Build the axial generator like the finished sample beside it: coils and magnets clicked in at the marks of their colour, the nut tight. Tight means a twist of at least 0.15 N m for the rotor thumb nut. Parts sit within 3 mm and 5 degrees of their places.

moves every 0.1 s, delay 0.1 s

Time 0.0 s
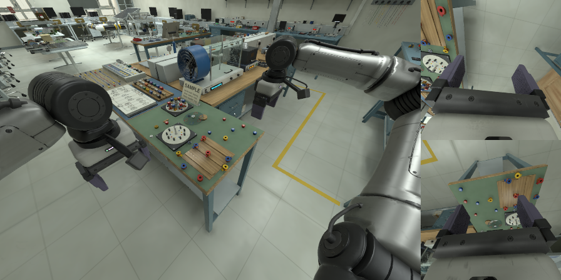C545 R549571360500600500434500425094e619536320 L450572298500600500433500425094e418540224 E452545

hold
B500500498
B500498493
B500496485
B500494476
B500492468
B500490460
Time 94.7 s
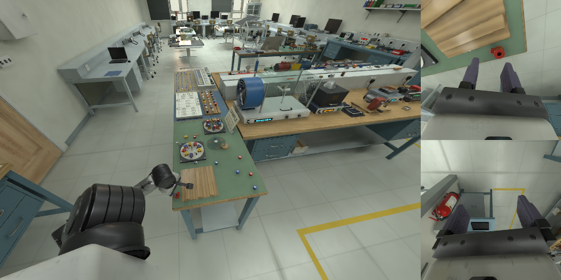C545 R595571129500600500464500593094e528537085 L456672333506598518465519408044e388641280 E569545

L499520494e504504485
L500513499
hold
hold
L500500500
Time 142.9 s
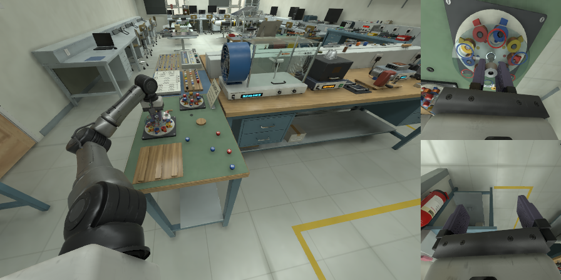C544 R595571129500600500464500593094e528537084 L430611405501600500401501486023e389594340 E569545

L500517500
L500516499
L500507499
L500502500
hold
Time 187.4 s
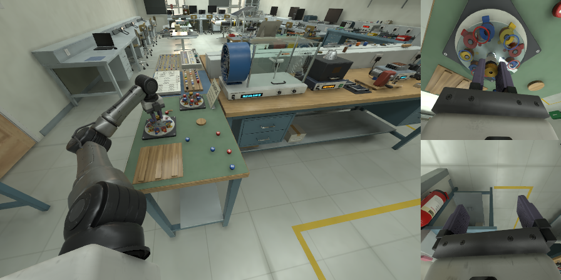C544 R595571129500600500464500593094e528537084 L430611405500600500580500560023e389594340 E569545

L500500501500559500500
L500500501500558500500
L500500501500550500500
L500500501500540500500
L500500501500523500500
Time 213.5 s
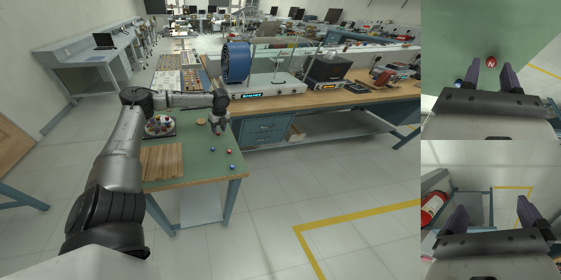C544 R595571129500600500464500593094e528537085 L511621391500600499591500542041e434567366 E569545

hold
hold
L500505501
L500511501
L500513501
L500510500
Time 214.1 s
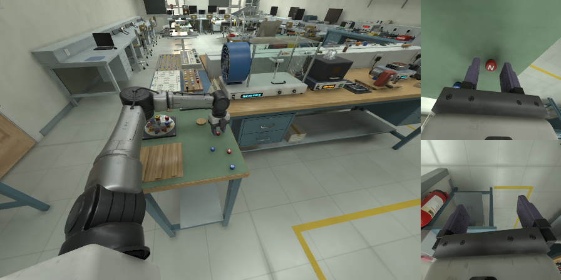C544 R595571129500600500464500593094e528537085 L511624391500600499591500542041e434567366 E569545

L500506500
hold
hold
hold
L500500500501500500460
hold
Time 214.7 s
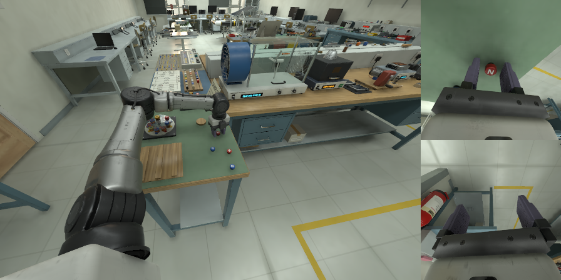C544 R595571129500600500464500593094e528537085 L511626391500600500591500542041e435567366 E569545

L500500500500500500500
hold
hold
hold
hold
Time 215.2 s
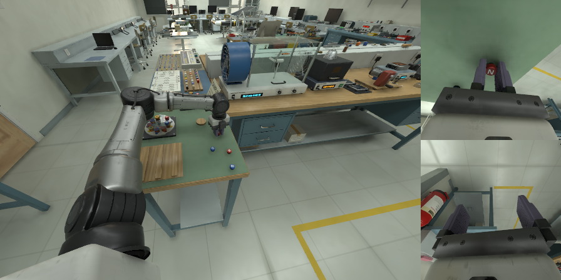C544 R595571129500600500464500593094e528537085 L511626391500600500591500542020e435567366 E569545

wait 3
L500492500
L498483500
L487471500
L472466501
L454470501
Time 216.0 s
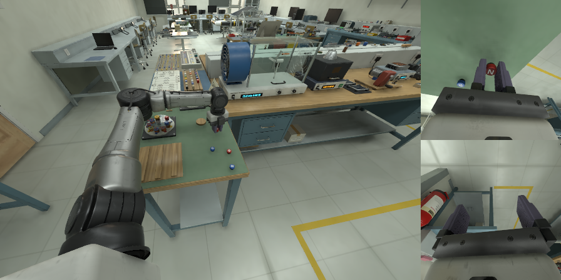C544 R595571129500600500464500593094e527537084 L508618391500600500591500542020e432568365 E569545

L441479501
L433488501
L432494501e460544476
L431498501e458529473
L430499502e460521472
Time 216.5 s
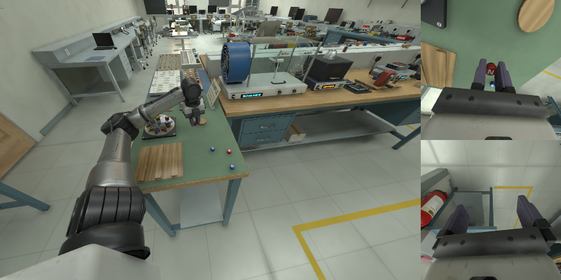C545 R595571129500600500464500593094e528537085 L478610392501600500591499542020e412591357 E569545

L430500502e460515470
L433502501e461508469
L439503501e464501471
L446504501e471501474
L456504501e479502479
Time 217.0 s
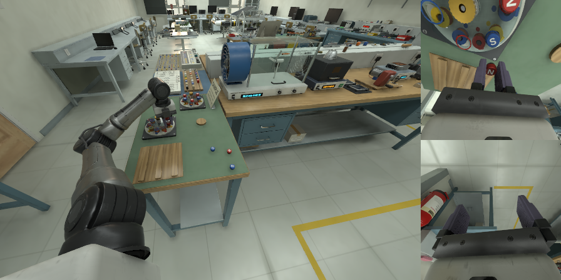C545 R595571129500600500464500593094e528537084 L445610392501600500591500542020e392597342 E569545

L466505501
L479507500
L489508500
hold
L499502501
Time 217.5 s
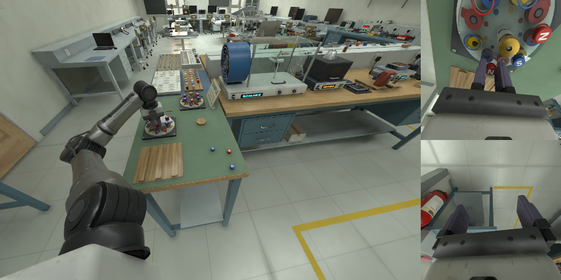C544 R595571129500600500464500593094e528537084 L432613392500600500591500542020e385599334 E569545

hold
hold
hold
L501503501499500500500
L501506502
L501508501
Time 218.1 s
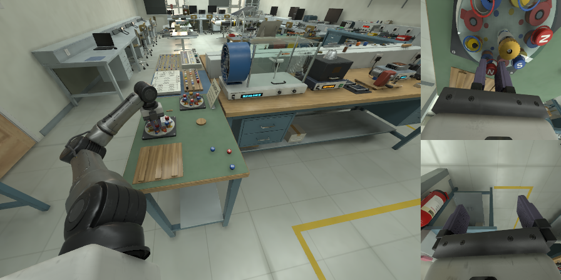C544 R595571129500600500464500593094e528537084 L432614393500600499591500542020e385599334 E569545

L500509500
hold
L500503500
hold
hold
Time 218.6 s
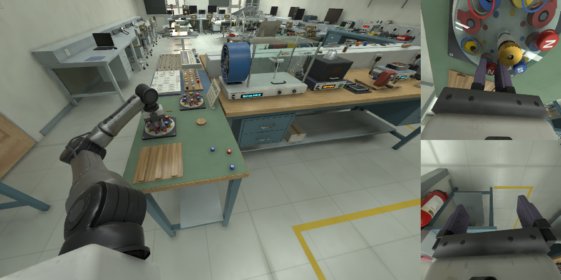C544 R595571129500600500464500593094e528537084 L432617393500600499591500542020e385600333 E569545

L499505500
L499509500
L499511500
L498512500
L498512501
hold
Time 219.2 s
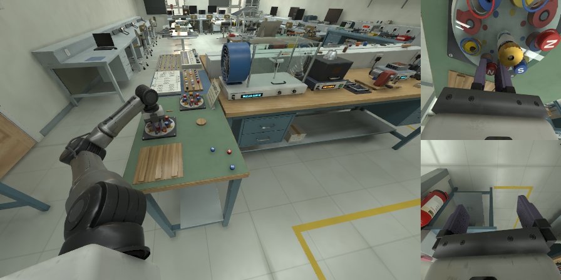C544 R595571129500600500464500593094e528537084 L432617392501600499591500542020e385601333 E569545

hold
L498506501500499500510
L499500501
L499499501
L499499501500500501500
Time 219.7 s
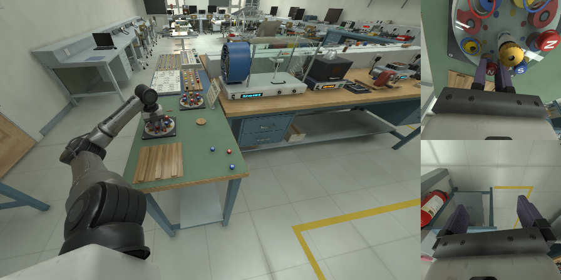C545 R595571129500600500464500593094e528537085 L432617393501600499591500542021e385600333 E569545

hold
hold
hold
hold
hold
L500492500500500500511
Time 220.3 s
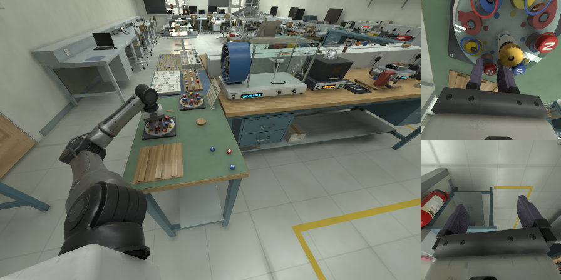C544 R595571129500600500464500593094e528537084 L432617393500600499591500542030e385600333 E569545

L503484498
L518478493e505489510
L535479486e508483515
L551484479e513485519
L560490474e519489522
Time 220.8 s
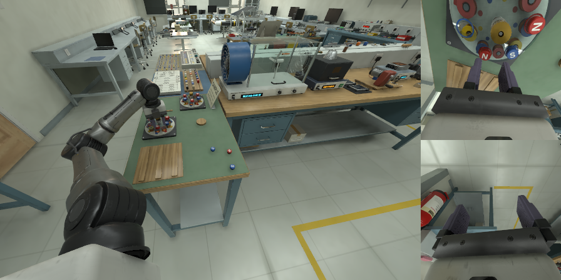C544 R595571129500600500464500593094e528537084 L439609390500600500591500542040e387596337 E569545

L563495473e525490525
L564498473
L564501473e532491527
L564502473
L563505473e538482527
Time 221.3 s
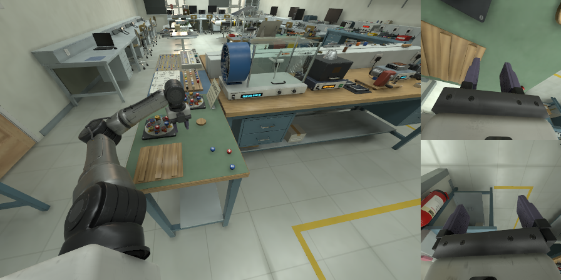C544 R595571129500600500464500593094e528537084 L470607377500600500591501542041e399590349 E569545

L561509474e539477525
L553515478e535479520
L545519481
L531524487500500499500
L520525492
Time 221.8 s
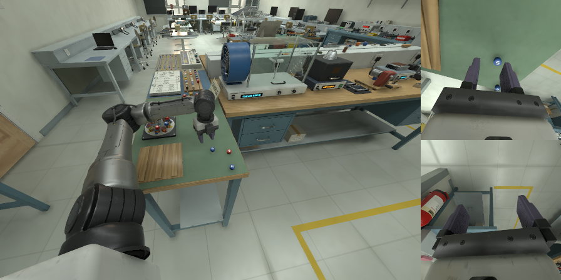C544 R595571129500600500464500593094e528537084 L498612365499600500591501542041e418580361 E569545

L509522497
L504515499
L501508500
hold
hold
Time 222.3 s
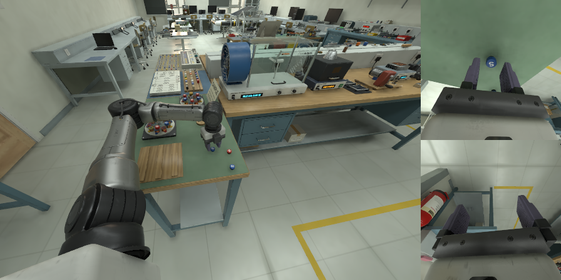C544 R595571129500600500464500593094e528537084 L504621363500600500591500542041e422577363 E569545

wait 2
L500506500
L500512501
L500514501
L500510500
L500506500
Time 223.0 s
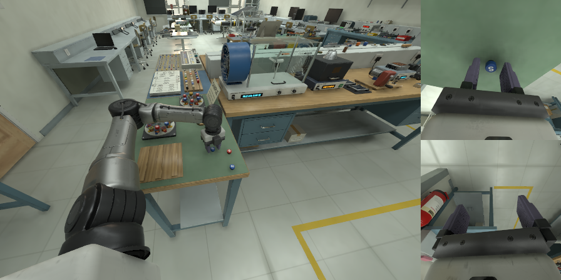C544 R595571129500600500464500593094e528537084 L504625363500600500591500542041e422577363 E569545

hold
hold
hold
L500500500500500500460
hold
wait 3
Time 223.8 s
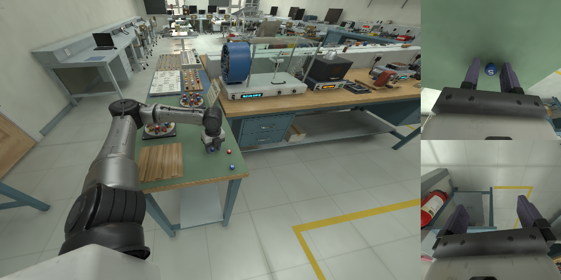C544 R595571129500600500464500593094e528537084 L504627363500600500591500542039e422577363 E569545

hold
hold
hold
hold
hold
L500491500
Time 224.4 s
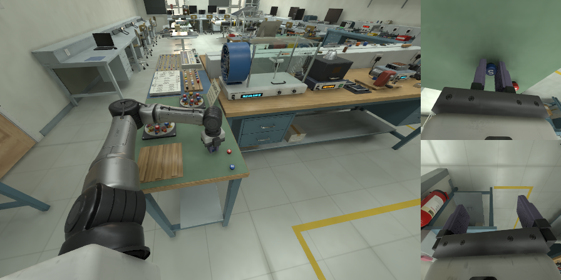C544 R595571129500600500464500593094e528537084 L504627363500600500591500542020e422577363 E569545

L498481501
L489468505
L477461510
L460464516
L447472521
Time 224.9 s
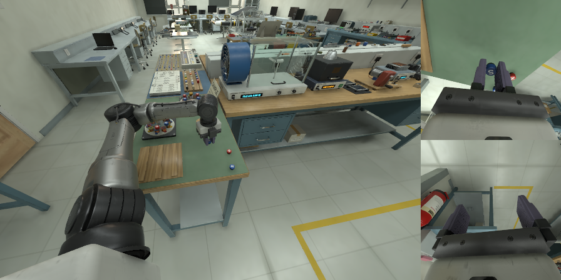C544 R595571129500600500464500593094e528537084 L498613365501600500591499542020e418580361 E569545

L438483525e467536477
L436489526e465525475
L435495527e461511473
L434497527e461501472
L433499527e462498471
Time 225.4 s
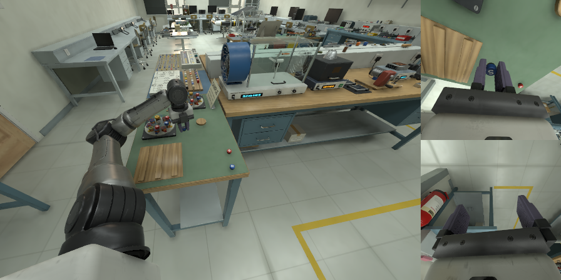C544 R595571129500600500464500593094e528537084 L467606378501600499591499542020e401594349 E569545

L434500527e468498473
L435502527e473499475
L437503527e478499478
L442504524
L449505521
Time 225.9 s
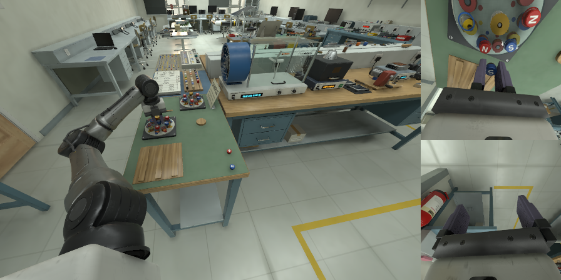C544 R595571129500600500464500593094e528537084 L434607391501600499591499542020e385594336 E569545

L462510516
L474515511e496507493
L487516506
L496514502
L500508501
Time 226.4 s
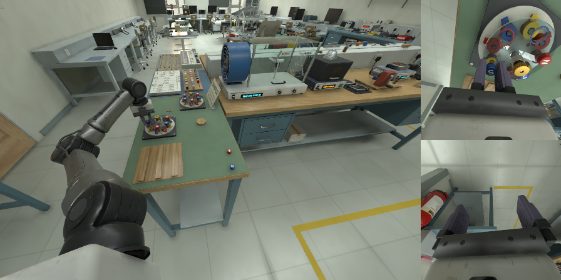C544 R595571129500600500464500593094e528537084 L420612397500600500591500542020e382596331 E569545

hold
hold
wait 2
L499503501
L499506502
L499508501
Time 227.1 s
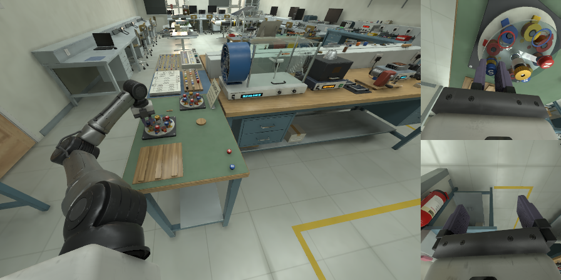C544 R595571129500600500464500593094e528537084 L419614397500600500591500542020e381597331 E569545

L499508500
L500506500
hold
hold
L500505499
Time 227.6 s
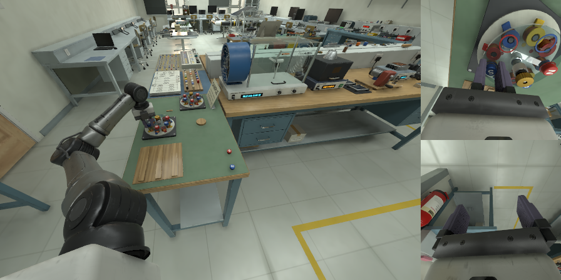C544 R595571129500600500464500593094e528537084 L419617397500600500591500542020e381598330 E569545

L501509498
L501511498
L501512498
L501513498
hold
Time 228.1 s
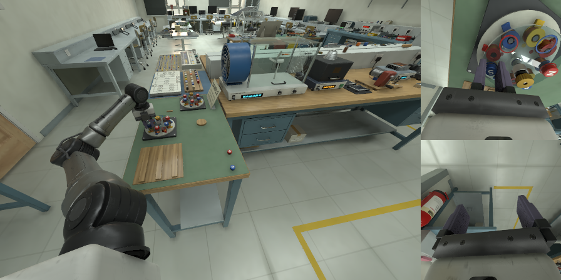C544 R595572129500600500464500593094e528537084 L419617397501600501591499542021e381598329 E569545

hold
L501505498498499501510
L501500498
L501499498
hold
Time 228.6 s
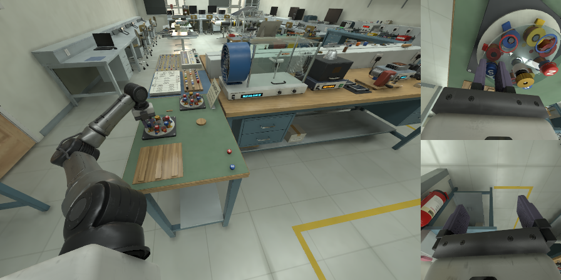C544 R595571129500600500464500593094e528537084 L419617397501600500591499542020e381598330 E569545

hold
hold
hold
hold
L500491500500501500511
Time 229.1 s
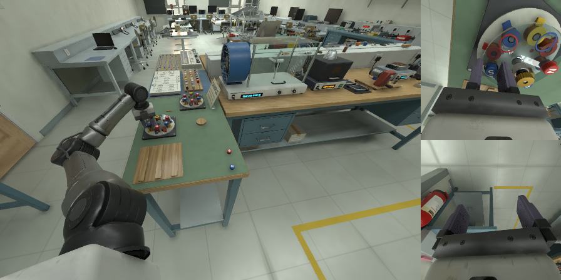C544 R595571129500600500464500593094e528537084 L419617397501600499591500542030e381598330 E569545

L500483499
L501481497
L502487493
L507493479e494501492
L514496467e489500486
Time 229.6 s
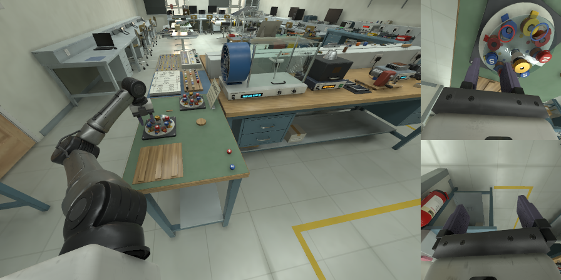C544 R595571129500600500464500593094e528537084 L420610395501600500591500542041e382596331 E569545

L533498463e495500494
L552499467e506500508
L566500473500500500500
L570500477
L571500479
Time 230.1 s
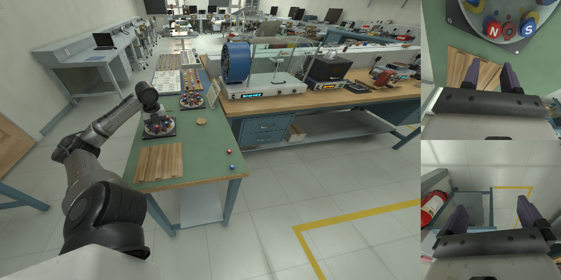C544 R595571129500600500464500593094e528537084 L442609379500600500591500542041e382596332 E569545

L571500480e536493537
L571500482e540487538
L572500483e545484538
L572501483e549477537
L572502483e553469535
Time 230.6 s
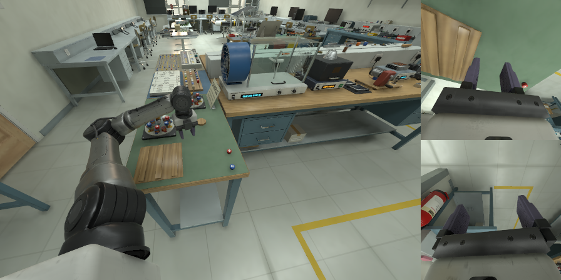C544 R595571129500600500464500593094e528537084 L478610369500600500591500542041e400591350 E569545

L571504482e554462530
L569507483e557455526
L564509485
L556514487
L543517490e544465507
